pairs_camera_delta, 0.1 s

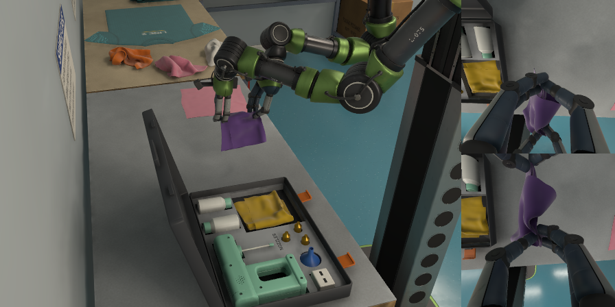R 74 -125 1423, -36 78 51, -33 -62 71, 0, tips 0 -10 143, 12 5 147, -12 10 145. L -33 -103 1384, -10 86 51, -19 -52 83, 0, tips 0 12 142, 12 7 143, -12 -1 143. Base. Camera 884, 0 -83 -56

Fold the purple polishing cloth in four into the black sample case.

R: position x=+14 y=+20 z=-34 rotation rx=-0.5 ry=+0.9 rz=+0.5 grip=-1 thumb thumb_x=+0 thumb_y=+17 thumb_z=-9 index index_x=+0 index_y=-19 index_z=-10 middle middle_x=+0 middle_y=-13 middle_z=-6 | L: position x=+12 y=+20 z=-33 rotation rx=+0.0 ry=+0.5 rz=+0.2 thumb thumb_x=+0 thumb_y=-16 thumb_z=-8 index index_x=+0 index_y=+12 index_z=-7 middle middle_x=+0 middle_y=+12 middle_z=-6 | base forward=+0 left=+0 turn_left=+0.0
